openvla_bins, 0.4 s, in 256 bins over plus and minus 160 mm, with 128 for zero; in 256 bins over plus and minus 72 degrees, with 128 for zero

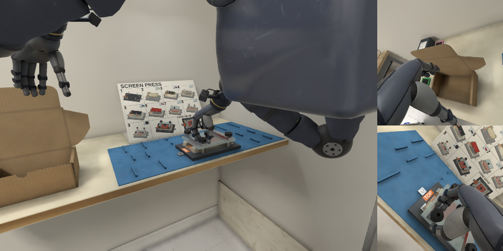R 52 47 677, 3 96 27, -68 -18 71, 35, tips 15 22 124, 24 72 125, 6 71 125, -10 40 66, -21 39 60. L -341 -85 466, 3 96 27, 90 10 -43, 96, tips 15 12 123, 21 -106 124, 4 -106 125, -13 -107 122, -28 -104 102. Camera 301, -3 -96 -27

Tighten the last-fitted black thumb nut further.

149 110 135 128 121 126 94 128 128 128 128 128 128 128 128 128 128 128 128 128 128 128 128 128 128 128 128 128 255 128 128 128 128 128 128 128 128 128 128 128 128 128 128 128
